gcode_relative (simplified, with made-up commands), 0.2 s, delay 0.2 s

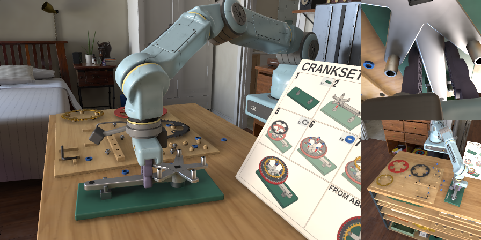R 686 316 871, -1 0 -100, 10 99 0, 26. Base. Camera 822 866 1156, -34 -89 -29, -93 35 1

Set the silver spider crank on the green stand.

G91 G1 X0.1 Y0.1 Z-0.6 A0.0 B0.0 C0.0 S40.9
